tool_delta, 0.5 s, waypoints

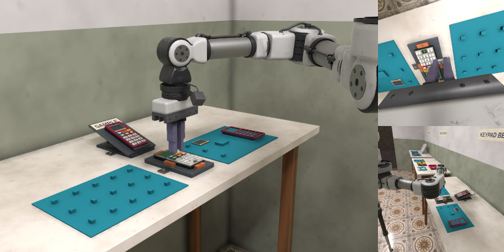R -35 317 889, -1 100 0, -64 0 -77, 12. Base. Camera 386, 0 29 96, 100 1 0

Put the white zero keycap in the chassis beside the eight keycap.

R522458524500501500498
